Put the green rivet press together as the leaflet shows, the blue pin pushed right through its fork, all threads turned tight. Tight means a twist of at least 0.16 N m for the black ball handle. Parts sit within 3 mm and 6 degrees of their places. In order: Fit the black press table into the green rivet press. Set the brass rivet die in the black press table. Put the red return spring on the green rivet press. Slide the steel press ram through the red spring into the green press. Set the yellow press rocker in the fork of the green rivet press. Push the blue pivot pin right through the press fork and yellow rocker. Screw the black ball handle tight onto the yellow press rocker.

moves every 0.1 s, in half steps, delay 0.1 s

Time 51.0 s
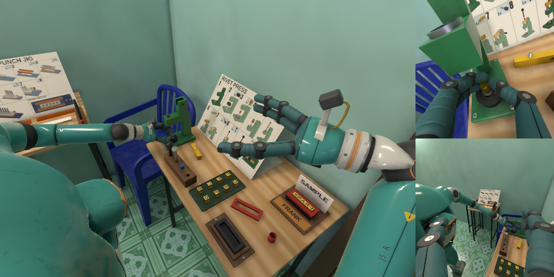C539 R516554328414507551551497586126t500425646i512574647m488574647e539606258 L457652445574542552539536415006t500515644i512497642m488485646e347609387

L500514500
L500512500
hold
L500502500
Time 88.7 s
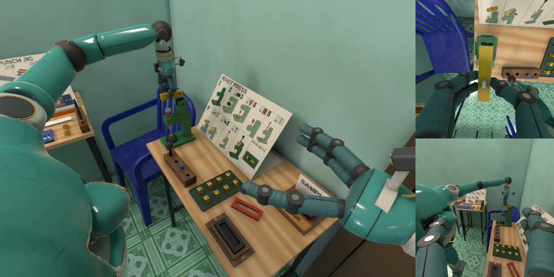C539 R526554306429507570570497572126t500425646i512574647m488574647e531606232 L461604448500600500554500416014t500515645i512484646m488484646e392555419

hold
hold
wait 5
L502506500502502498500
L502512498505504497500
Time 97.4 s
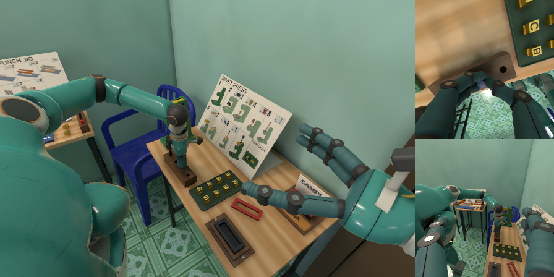C539 R526554306429507570570497572126t500425646i512574647m488574647e532606232 L475651393499600499516499401002t500509644i512494644m488485646e406581418

L500454500500504500500m500514495
L500458500502512502500
L500468500506524507500t500487494m500515494
L502478502508536509500t500486494i500504499m500516494
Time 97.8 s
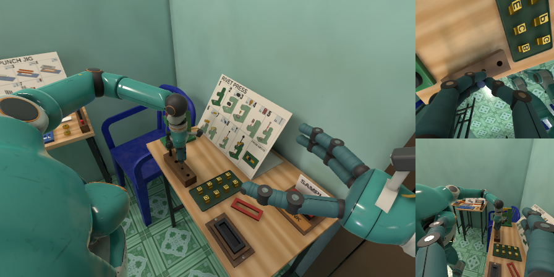C539 R526554306429507570570497572126t500425646i512574647m488574647e532606232 L475642393499600500509500400002t500509644i512495645m488485646e405576419

L505482505510542510500t500486493i500504498
L506480507511546512500t500486493i500505498m500517493
L506480507509548514500
L506482509510552516500t500485492m500519492
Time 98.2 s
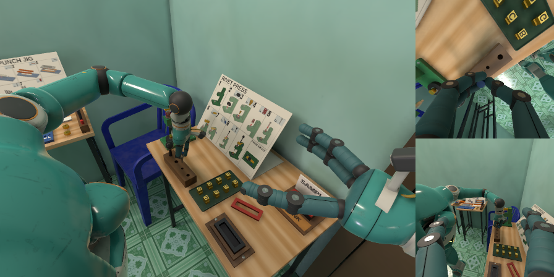C539 R526554306429507570570497572126t500425646i512574647m488574647e532606232 L476637395493599509475507403001t500508644i512495645m488485646e411574419

L507484513510556520500e534482495
L509486514509558523500t500484492
L512486516507560525500i500505498m500520491
L510490516506562529500t500483491i500506498m500521491e539478492
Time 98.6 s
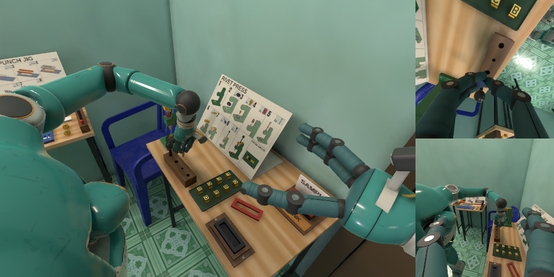C539 R526554306429507570570497572126t500425646i512574647m488574647e531606232 L478634398485597521436507424000t500508644i512495644m488485646e418571418

L510488516507562531500e541466491
L511488514505562532500m500521490e541462489
L509490514503562534500i500505498e540462487
L510488516502560538500e541458483
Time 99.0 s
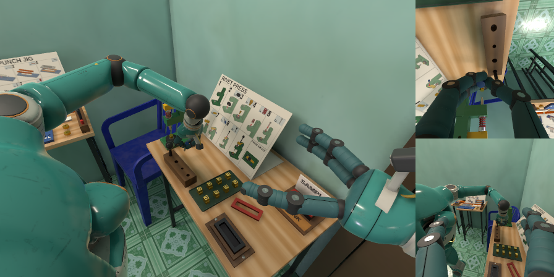C539 R526554306429507570570497572126t500425646i512574647m488574647e531606232 L480632402476591535408491462000t500507644i512496644m488485646e427565415

L509490514501558541500e545456480
L509490514499556541500e542462479
L509492514497554544500e540468477
L509490514495552546500t500483491i500503499m500522490e542466475
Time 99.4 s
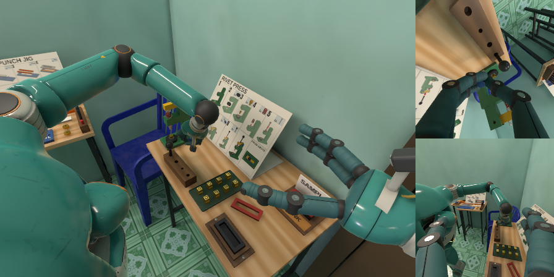C539 R526555306429507570570497572126t500425646i512574647m488574647e531606232 L481629405468582547408462505000t500507644i512497644m488485646e436556411

L509492514494552546500e543466470
L509492514494550548500e541474471
L509486514494548550500e540474467
L507492513491546553500e538486469
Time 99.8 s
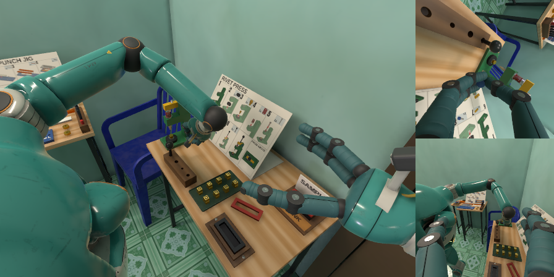C539 R526554306429507570570497572126t500425646i512574647m488574647e531606232 L483627409461571558436434539000t500507644i512496645m488485646e445549405

L509490514491544553500e538484467
L509492514489542555500e540488465
L509490514490538557500e534496468
L509490514488536558500
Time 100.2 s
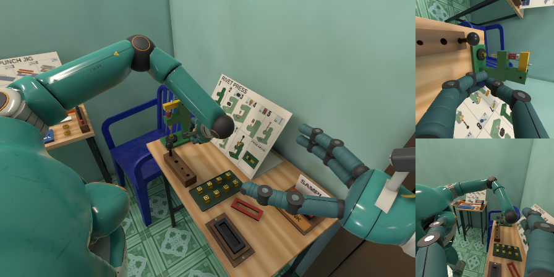C539 R526554306429507570570497572126t500425646i512574647m488574647e532606232 L485625413455559567483420558000t500507644i512496645m488485646e454546398

L507492515486536560500
L507492515487534562500
L507492515487530562500i500503499m500523489
L510492516485526563500
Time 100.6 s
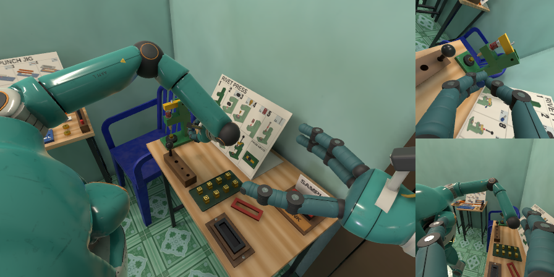C539 R526554306429507570570497572126t500425646i512574647m488574647e532606232 L486623416451544575535431564000t500507644i512496645m488485646e460548393

L510490516485524563500
L508492517485522563500e521512475
L506492517485520563500e519512475
L506492517484516561500
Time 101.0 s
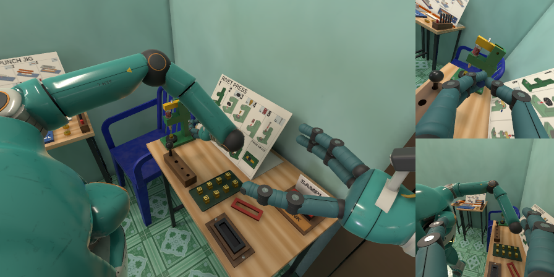C539 R526554306429507570570497572126t500425646i512574647m488574647e532606232 L488621420448529580572465560000t500507644i512496645m488485646e464552388

L504492520484514559500
L501494522484512559500
L499494523484508559500
L496494521486506558500i500502499m500523488
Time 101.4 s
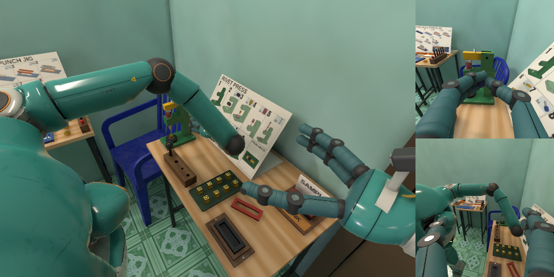C539 R526554306429507570570497572126t500425646i512574647m488574647e532606232 L489619425446515583584508553000t500507644i512496645m488485646e467556384

L497496523485506556500
L493496526488502548500
L490496529491502535500t500489495i500497502m500519491
L487498527494502522500
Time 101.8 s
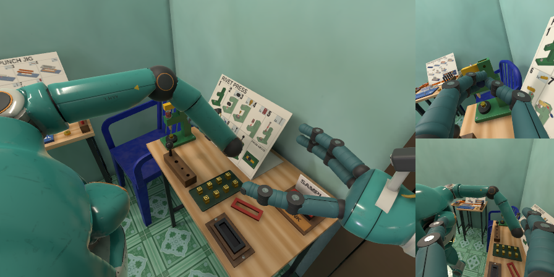C539 R526554306429507570570497572126t500425646i512574647m488574647e532606232 L487618430446502584576544548000t500507644i512496645m488486646e468560383

L486500521
L491502514
L494500509
hold
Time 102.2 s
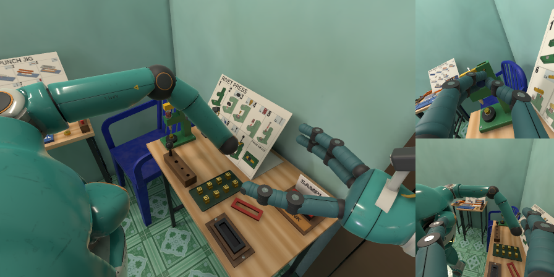C539 R526554306429507570570497572126t500425646i512574647m488574647e532606232 L485618435446500584573550547000t500508645i512496645m488486646e467561385

hold
hold
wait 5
L499502504500496500500
L496504511500492502500
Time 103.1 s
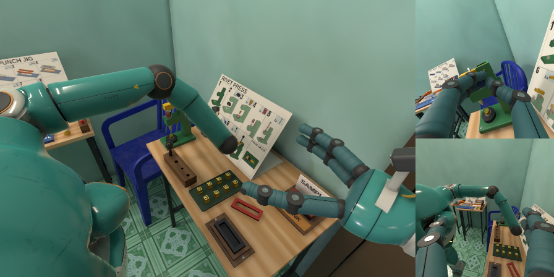C539 R526554306429507570570497572126t500425646i512574647m488574647e532606232 L485617435446500584573550547000t500508645i512496645m488486646e467560385

L495506513502490502500
L495504513502490502500
L495504513502492502500
L495504513502492502500
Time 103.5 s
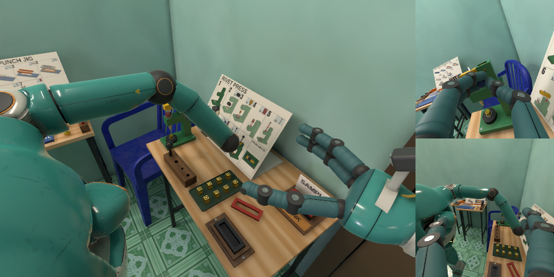C539 R526554306429507570570497572126t500425646i512574647m488574647e532606232 L484618437441498580569550552000t500508645i512496645m488486646e467565385

L493504514502494502500
L491502514
L491500514
L491502514
